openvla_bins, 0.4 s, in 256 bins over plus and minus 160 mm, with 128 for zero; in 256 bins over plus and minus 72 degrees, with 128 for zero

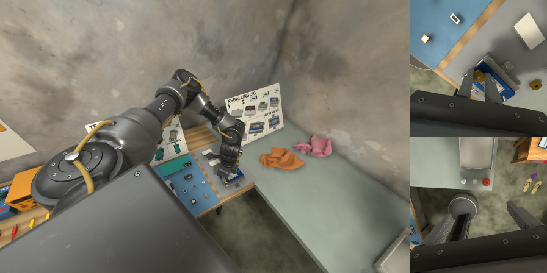R 563 243 131, 0 72 70, 70 50 -52, 110. L 99 198 761, 0 72 69, 50 -60 63, 22. Base. Head 46 44. Camera 713, 0 -72 -70

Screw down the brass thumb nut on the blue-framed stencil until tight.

128 128 128 128 128 128 255 128 128 128 128 128 128 90 128 128 128 128 128
